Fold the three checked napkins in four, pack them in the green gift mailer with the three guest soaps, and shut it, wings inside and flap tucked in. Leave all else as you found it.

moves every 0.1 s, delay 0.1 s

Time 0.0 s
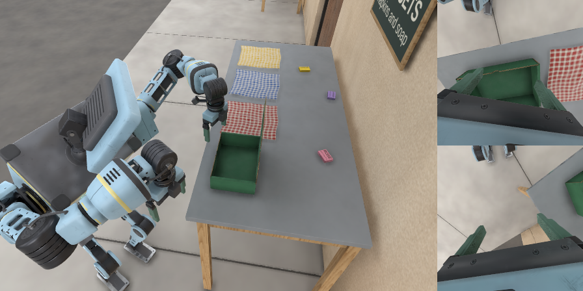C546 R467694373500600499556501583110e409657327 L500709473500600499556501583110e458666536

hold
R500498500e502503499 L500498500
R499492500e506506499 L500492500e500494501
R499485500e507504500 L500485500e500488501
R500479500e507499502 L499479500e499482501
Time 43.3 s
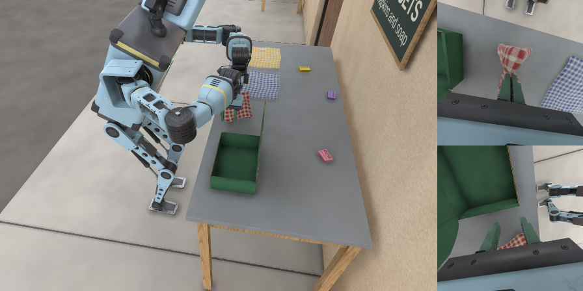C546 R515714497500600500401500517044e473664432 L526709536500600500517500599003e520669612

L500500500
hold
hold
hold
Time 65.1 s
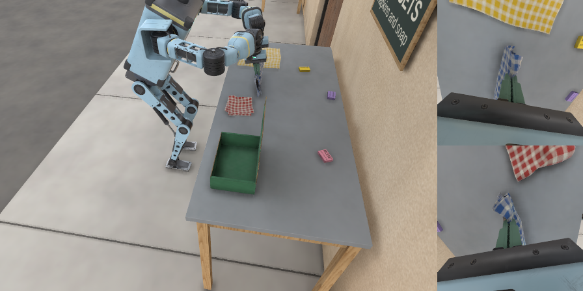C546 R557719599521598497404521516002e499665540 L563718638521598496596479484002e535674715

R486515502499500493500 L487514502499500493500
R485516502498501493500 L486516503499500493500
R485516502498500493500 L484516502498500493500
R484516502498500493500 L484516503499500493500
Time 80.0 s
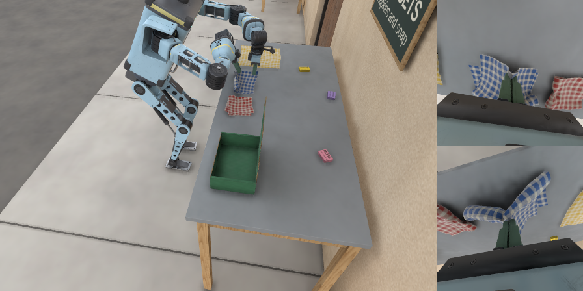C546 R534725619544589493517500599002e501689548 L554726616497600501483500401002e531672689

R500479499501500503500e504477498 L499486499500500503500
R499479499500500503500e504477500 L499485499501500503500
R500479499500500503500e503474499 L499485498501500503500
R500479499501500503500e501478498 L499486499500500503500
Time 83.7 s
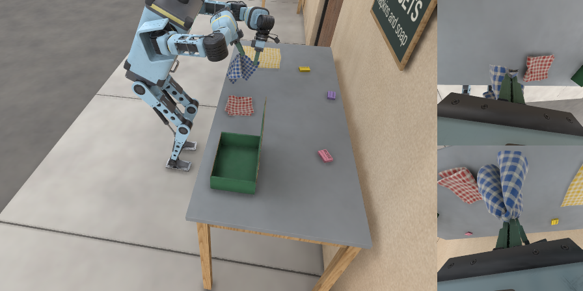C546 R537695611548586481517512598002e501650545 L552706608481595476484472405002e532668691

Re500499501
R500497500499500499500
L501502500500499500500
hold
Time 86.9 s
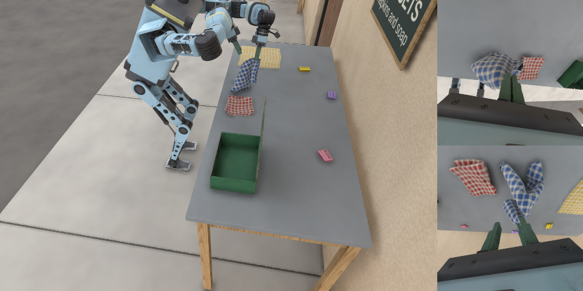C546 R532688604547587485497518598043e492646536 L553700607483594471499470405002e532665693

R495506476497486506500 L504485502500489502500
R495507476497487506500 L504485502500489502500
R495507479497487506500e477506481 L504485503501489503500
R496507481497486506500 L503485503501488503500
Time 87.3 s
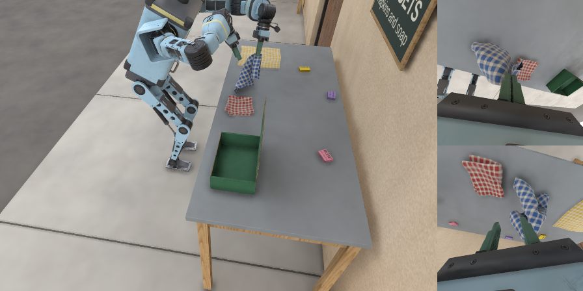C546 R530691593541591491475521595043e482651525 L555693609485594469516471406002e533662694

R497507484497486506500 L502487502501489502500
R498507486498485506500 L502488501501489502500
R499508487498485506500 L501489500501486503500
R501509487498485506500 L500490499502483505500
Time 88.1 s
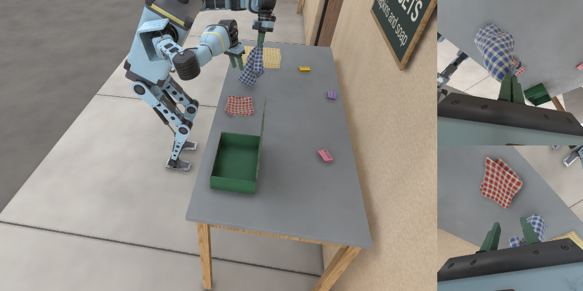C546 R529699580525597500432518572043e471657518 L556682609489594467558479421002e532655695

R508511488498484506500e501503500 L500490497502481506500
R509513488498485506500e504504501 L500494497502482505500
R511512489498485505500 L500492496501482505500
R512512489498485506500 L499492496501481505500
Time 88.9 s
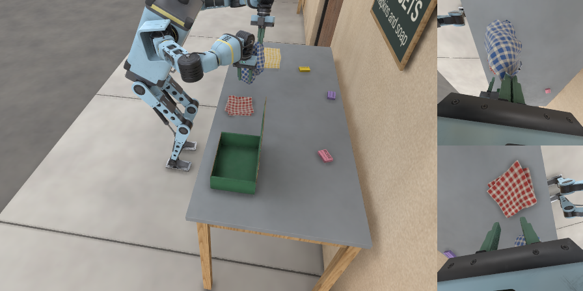C546 R538710570506600502405505532043e476661520 L555675606493594466594495466002e530650692

R510510495498490504500 L499496497501488503500
L500498499501495501500
hold
hold
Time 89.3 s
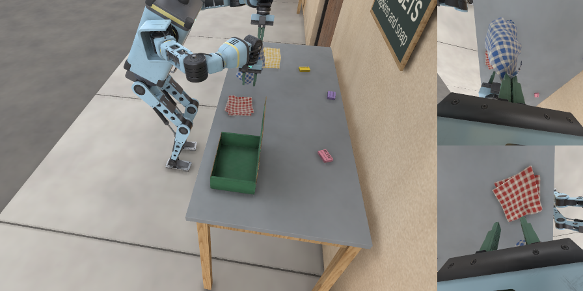C546 R542714567499600500401499517043e480662522 L555674605494594466599500484002e529648690

hold
hold
hold
hold
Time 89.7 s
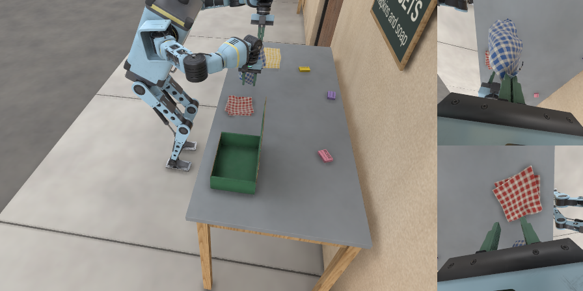C546 R542714567500600500401500517043e480662522 L555674605494594467599500484002e529648690

hold
hold
hold
hold
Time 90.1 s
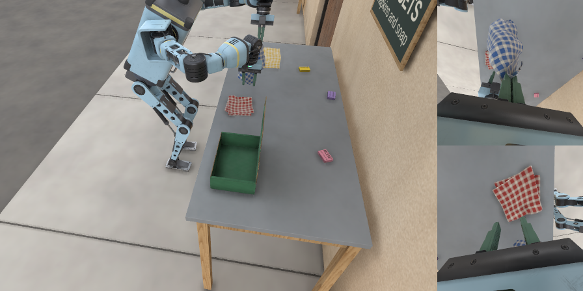C546 R542714567500600500401500517043e480662522 L555674605494594466599500484002e529648690

hold
L500502500
L500504501
L500507504499500500500e504502508
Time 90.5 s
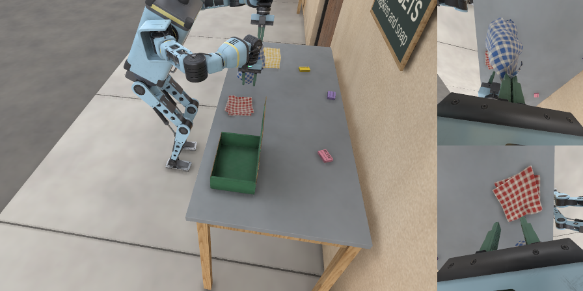C546 R542714567500600500401500517043e480662522 L555674605494594466599500483002e529648690

L501510506e505504511
L502512507498500501500e506509513
L501515508e506511513
L501516510e505511517
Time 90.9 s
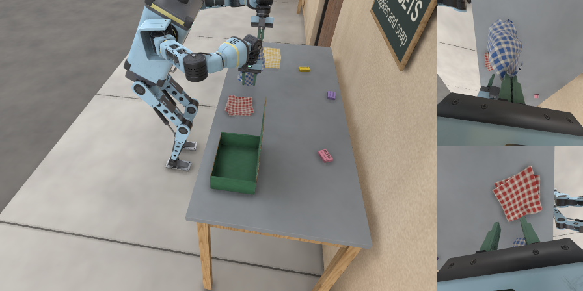C546 R542714567500600500401500517043e480662522 L555678607494593465599500483002e531651695

L502517511499500500500
L502518512
L502520512
L502520514
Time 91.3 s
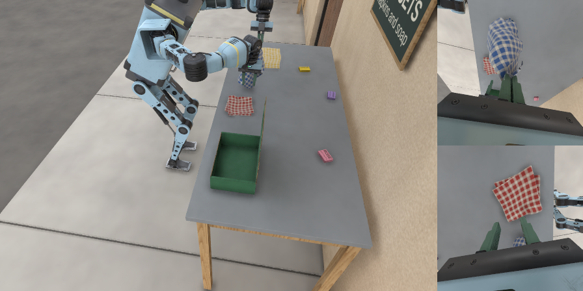C546 R542714567500600500401500517043e480662522 L556686612494593463599500483002e534656702

L503521516
L503523517
L503525518
L503525519e502513521
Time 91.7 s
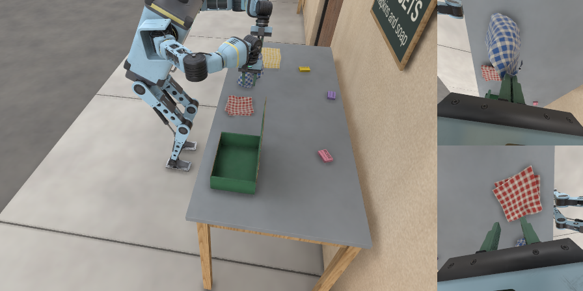C546 R542714567500600500401500517043e480662522 L557695618494593463599500483002e535662710

L503525520e501512522
R501500501 L503524520e500513521
R501499503 L503524519e499513520
R502501505 L503523518
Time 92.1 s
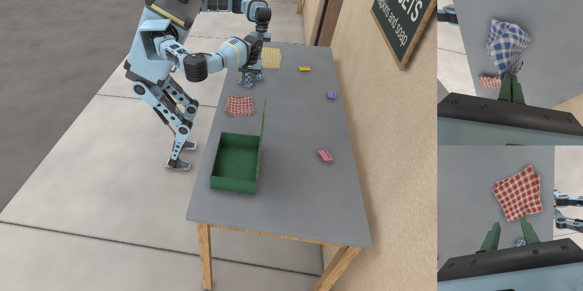C546 R542714568500600500401500517043e480662522 L559706627494593463599500483002e536668719

R503501506 L503522518
R503501509 L503520518501500500500
R504501511 L503520517502500500500
R505501513 L503519517503500499500
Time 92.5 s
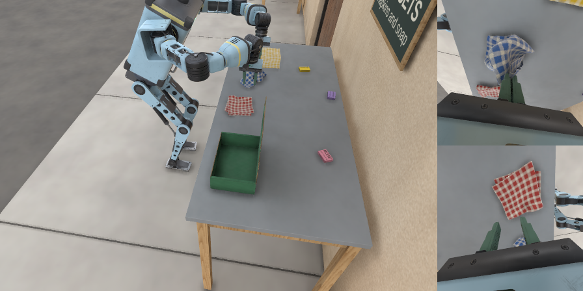C546 R543714571500600500401500517043e482662524 L560716635494593464599500483002e535674727

R505501514 L503519517503500499500
R506502516 L502518516503500500500
R506502518 L502518516503500500500
R507502519e514497512 L503518517
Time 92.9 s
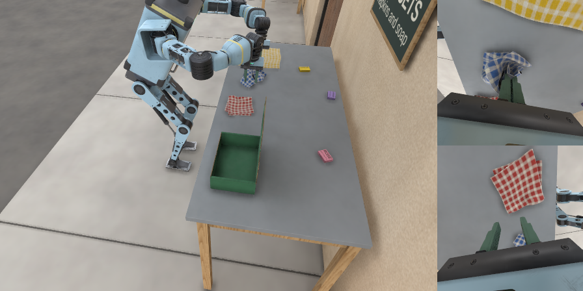C546 R546715577500600500401500517043e487662527 L561724642494594468599500483002e534677731

R507502520 L503517517502500499500e497503511
R507502521 L502516516503500499500
R508502520 L503514515503500500500
R507503519 L502515514503500500500
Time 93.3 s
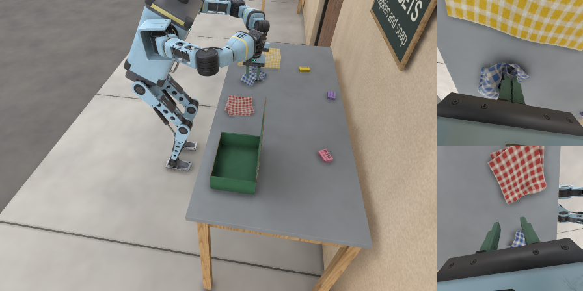C546 R549715586500600500401500517043e493661533 L563732650496596471599499483002e532679736

R507501517 L502511511
R504501512 L501507508501500500500
R502501507 L501504505
R501500503
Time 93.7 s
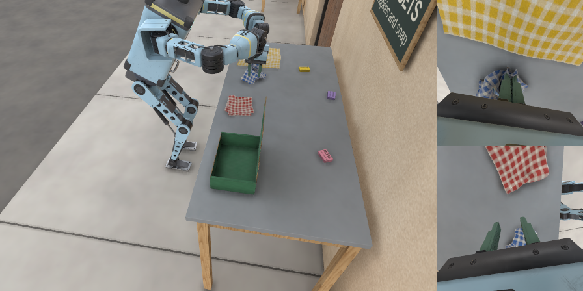C546 R552716593500600500401500517043e497662538 L563737655495596474599500483002e531681739

L500501500
hold
hold
hold
L500505500500499500510
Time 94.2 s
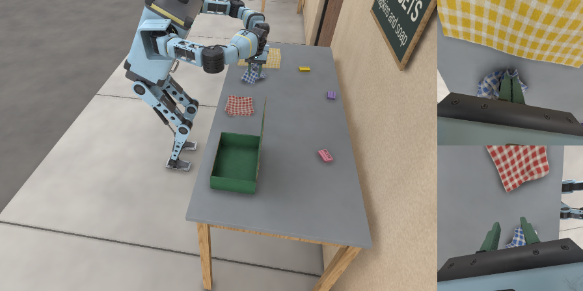C546 R552716594500600500401500517043e498662539 L564737655495596474599500483002e531682739

L500510500501499500520
L500508500
L500502500500500500509
R500500500503500499500 L500494502
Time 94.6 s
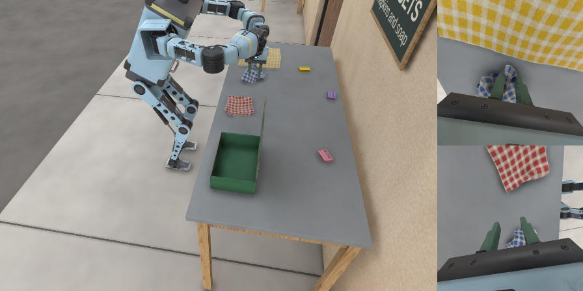C546 R552716594500600500401500517043e498662539 L564740655495597475599501484029e531683738

R501500501506500499500 L501486504500500500507
R500500501507500499500 L501479504
R500499500507500499500 L501477504
R500499500507500499500 L500479502502500499500e502486501
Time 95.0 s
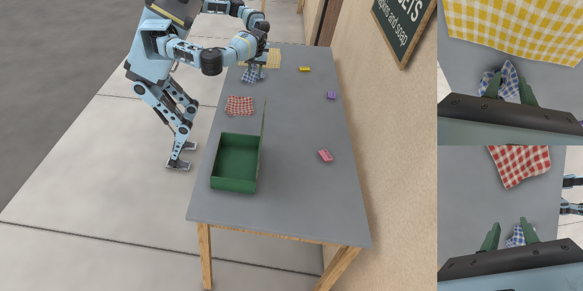C546 R552716594502600508401500517043e496663536 L564734657495597475599500484037e531681740

R500500500507500498500 L500482499504500499500e504484494
R500500499507500498500 L498484495506500499500
R500499499507500499500 L497485493506500499500
R500500499507500499500 L496487490506500499500
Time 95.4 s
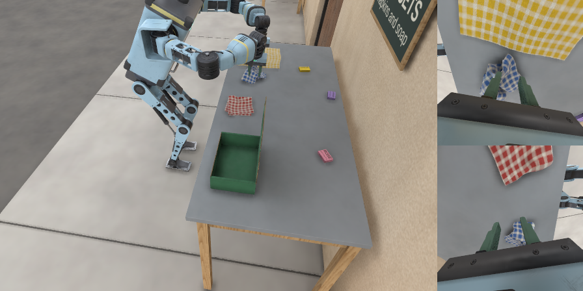C546 R552716594504598519401501517043e493665533 L563726656497598481599500484037e533674738

R500500499507500499500 L496487487505500499503
R500499498507500499500 L495487484505500500500
R500499498507500499500 L494487482506500500500
R499500497507500499500 L492489479506500499500
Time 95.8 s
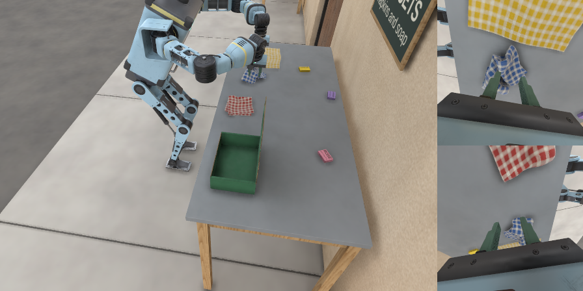C546 R552716593505595529401500517043e489668530 L561720650498599489599500484040e535670730

R500500497507500498500 L492490476505500499500
R500499497507500498500 L491491473505501499500
R500499497507500499500 L491493473505500499500
L495496483504500499500
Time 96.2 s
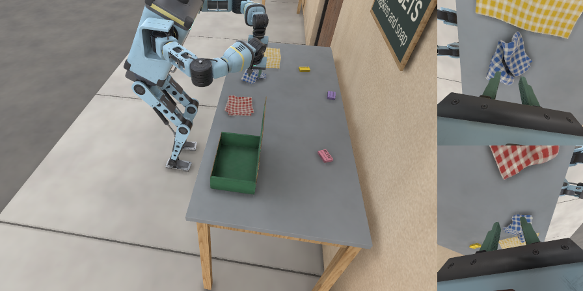C546 R552715592507592539401500517043e485670526 L557716639499600498599500483040e536666716

Le499495493
L500500501
hold
hold
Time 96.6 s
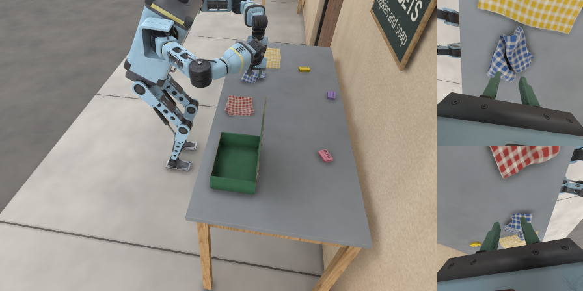C546 R552715592507591541401500517043e484671526 L556715636500600500599500483040e535664710

hold
L502502500500498500500
L503505500500495500497
L505509498500492500500
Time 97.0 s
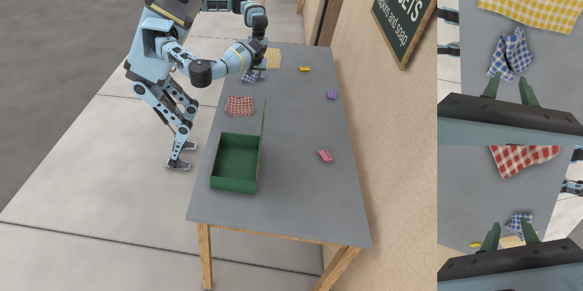C546 R552715592507591541401500517043e484671526 L557716636500600500599500486040e535664710

L508512497500488500500
L510515497500485500496
L511517497500483500493
L512518497500482500500
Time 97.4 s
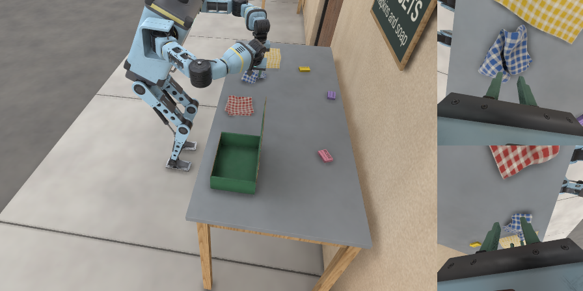C546 R552715592507591541401500517043e484671526 L561721635500600500600500505029e535667708

L512519497500482500496
L511518496500482499500
L511518497500482499500e499506492
L510516497500484500500
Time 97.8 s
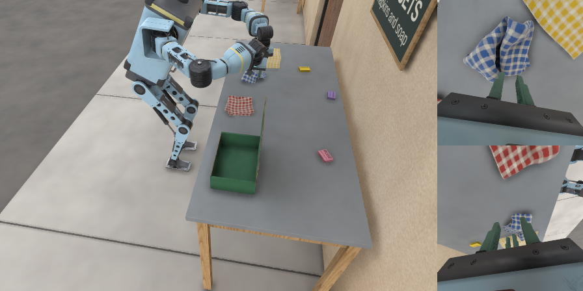C546 R552715592507591541401500517043e484671526 L566729633500600500594500533026e535672704

L509513498500486500497
L506509498500491499500
L503506499500495500500
L502503500500497500500
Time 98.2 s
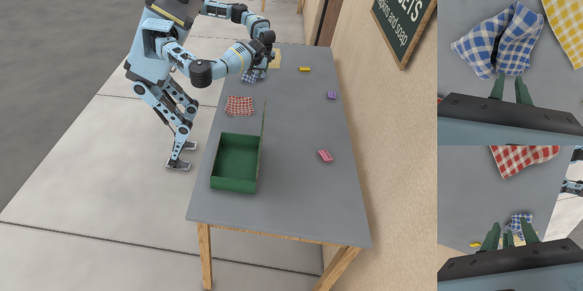C546 R552715592507591541401500517043e484671526 L569735632500600500587500549023e534674701

hold
hold
L500501500
L500504499
L500508499
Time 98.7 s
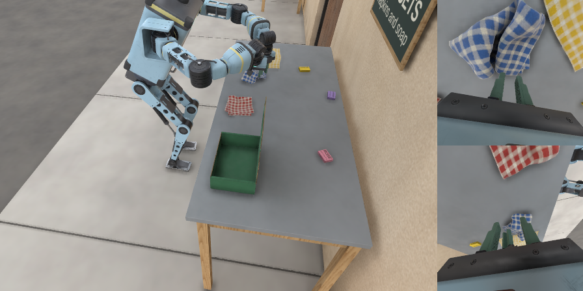C546 R552715592507591541401500517043e484671526 L570735632500600500586500551023e534675701

L500511500
L500513500
L500514500
L500512499
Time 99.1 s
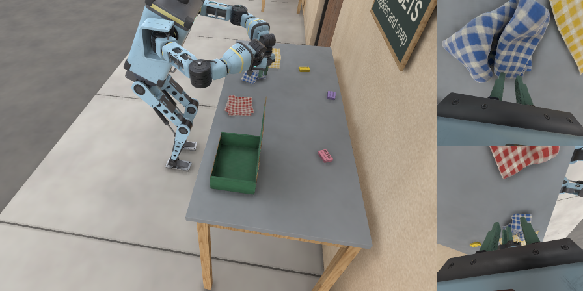C546 R552715592507591541401500517043e484671526 L570740632500600500586500551023e534677700

L500509499
L500508500
L500506500
L500504500
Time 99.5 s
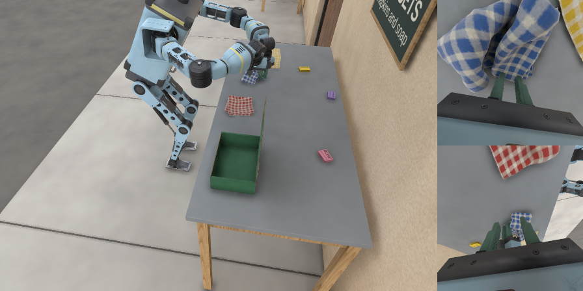C546 R552715592507591541401500517043e484671526 L570744632500600500586500551023e533680699

hold
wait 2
L500503500500500500494
R500500500 L500503500500500500490
hold
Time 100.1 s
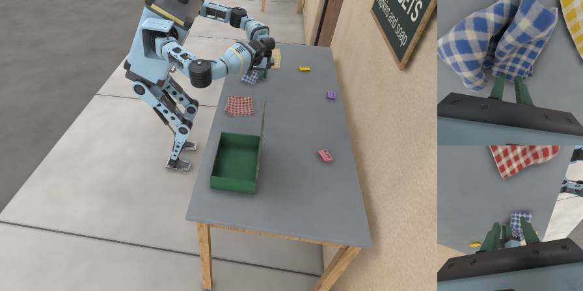C546 R552715592507591541401500517043e484671526 L570744632500600500586500551019e533680699

L501502501500500499497
hold
L502502501500500500497
hold
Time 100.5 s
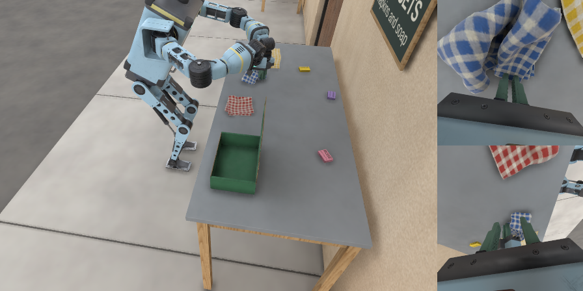C546 R552715592507591541401500517043e484671525 L569744632500600500586500551010e533680699

L501502501500500500506
hold
hold
hold
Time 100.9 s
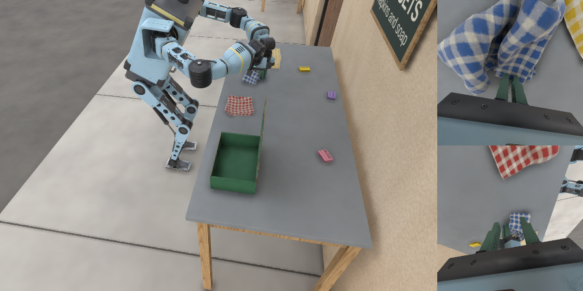C546 R552715592507591541401500517043e484671526 L570744632499600500586500550009e533680699

L500502500500500500497
hold
L500502500500500499506
hold
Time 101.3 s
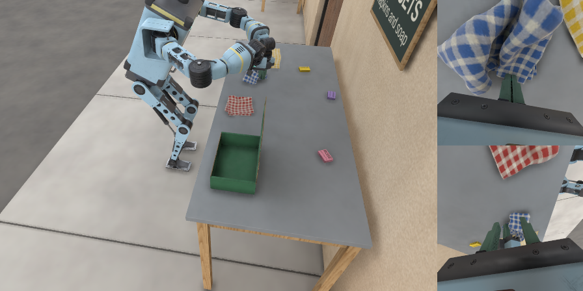C546 R552715592507591541401500517043e484671525 L570744632499600500586501550001e533680699

hold
L500502500500500500495
hold
hold
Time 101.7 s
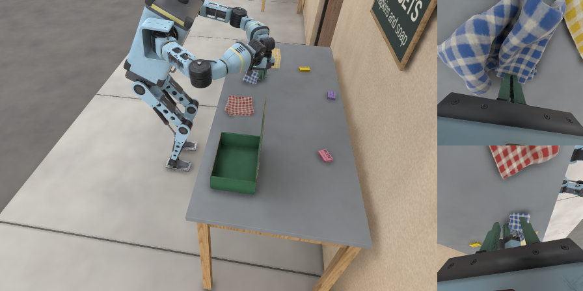C546 R552715592507591541401500517043e484671525 L570744632500600500586500550000e533680699

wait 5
L500500501
L500497501
L501494500
L501492499500500500511
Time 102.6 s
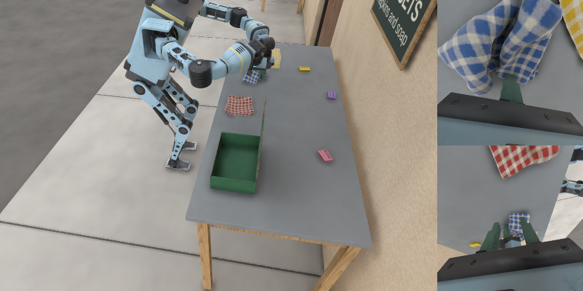C546 R552715592507591541401500517043e484671525 L570744632500600500586500550000e533680700

L500492500
L501493501500500500515
L502493502
L502492502500500500508e501492502
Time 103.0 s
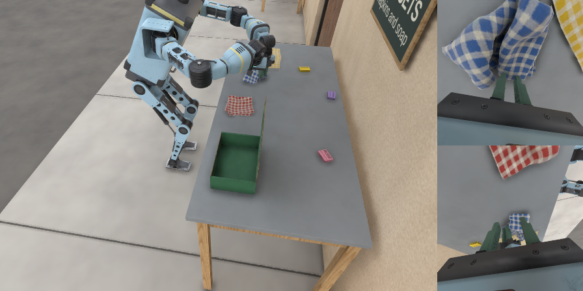C546 R552715592507591541401500517043e484671525 L570741632500600500586500550020e533678700

L503492502
L503493502
L502496501
hold
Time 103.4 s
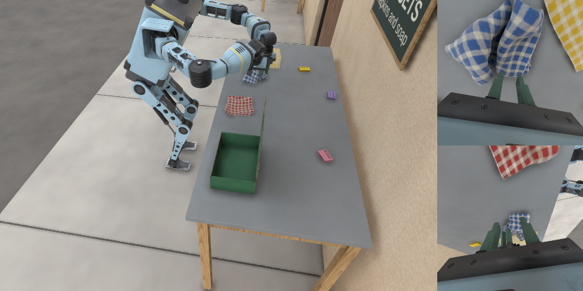C546 R552715592507591541401500517043e484671526 L571737633500600500586500550028e534676701

hold
hold
L500501500500499501500
L500503500499498501503
L500506500498496502500
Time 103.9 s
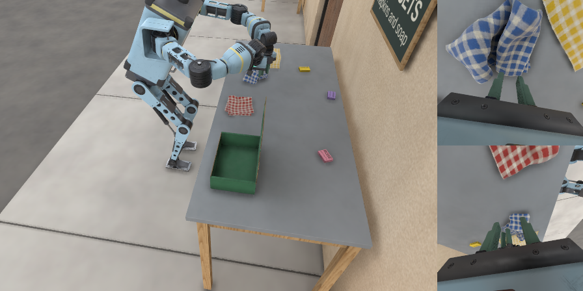C546 R552715592507591541401500517043e484671526 L571737633500600500586500551028e534676700

L501508500498494503500
L501509499498493504500
L500510498497493504500
L500510499498496503500
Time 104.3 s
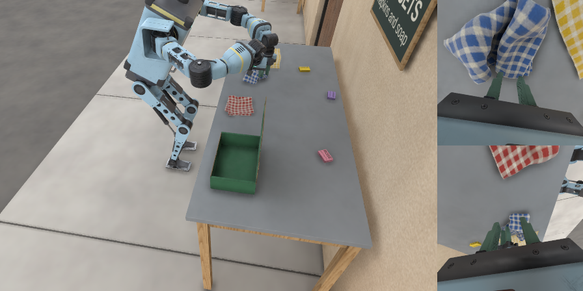C546 R552715592507591541401500517043e484671526 L572740633495600497582506558031e533678700

L500509501
L500507500
L500507500
L499505500
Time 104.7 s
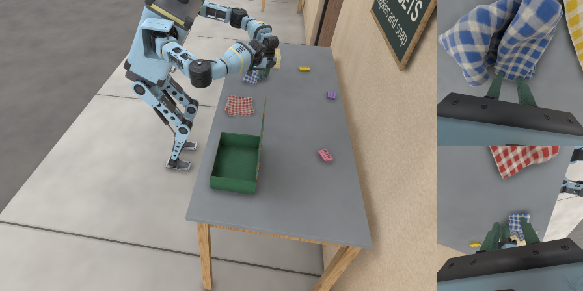C546 R552715592507591541401500517043e484671526 L572744633493600495579509560031e533681700

L499505500
L500505500
hold
hold
L500504500499500500495
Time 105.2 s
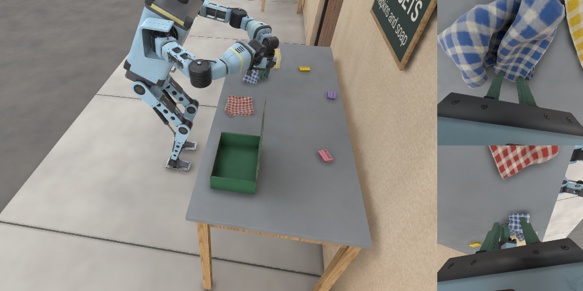C546 R551715592507591541401500517043e484671526 L572744633493600495579508560031e533681699

L500503500499500500490
hold
L498503499500500501500
L499503499500500501494
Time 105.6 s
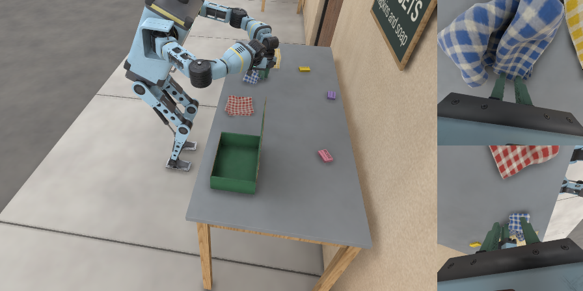C546 R552715592507591541401500517043e484671526 L572744633494600495579508560021e533681700

hold
hold
hold
L499503500500500500495
hold
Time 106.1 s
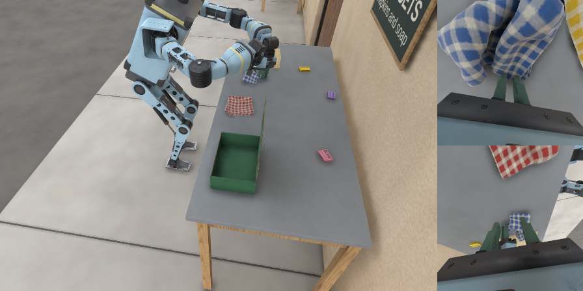C546 R552715592507591541401500517043e484671526 L572744633493600495579508561010e533681699

hold
hold
L499502500499500501497
hold
L499502499500500500504
